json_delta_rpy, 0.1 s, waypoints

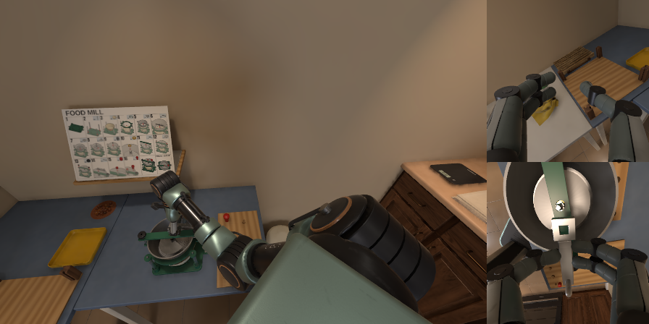R 553 -196 237, 0 1 -100, 63 -77 -1, 12, tips 0 -17 129, 12 12 130, -12 12 130. L 508 367 364, 84 43 -34, 29 -87 -39, 32, tips 0 25 145, 12 -24 147, -12 -24 147. Base. Head -48 40. Camera 110 -63 896, 51 -57 -64, -75 -66 0

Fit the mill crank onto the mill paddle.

{"right": {"position": {"x": 18.2, "y": 18.0, "z": -7.6}, "rotation": {"roll": -1.0, "pitch": 0.9, "yaw": 6.5}, "grip": 0.00, "thumb": {"thumb_x": 0.0, "thumb_y": 3.7, "thumb_z": -1.5}, "index": {"index_x": 0.0, "index_y": -3.8, "index_z": -1.6}, "middle": {"middle_x": 0.0, "middle_y": -3.7, "middle_z": -1.6}}, "left": {"position": {"x": -0.1, "y": -0.1, "z": 0.0}, "rotation": {"roll": 0.1, "pitch": 0.0, "yaw": -0.3}, "thumb": {"thumb_x": 0.0, "thumb_y": 0.6, "thumb_z": -0.1}, "index": {"index_x": 0.0, "index_y": -0.1, "index_z": -0.1}, "middle": {"middle_x": 0.0, "middle_y": -0.8, "middle_z": -0.1}}, "base": {"forward": 0.4, "left": 0.8, "turn_left": 0.0}, "head": {"pan": 0.3, "tilt": 0.1}}
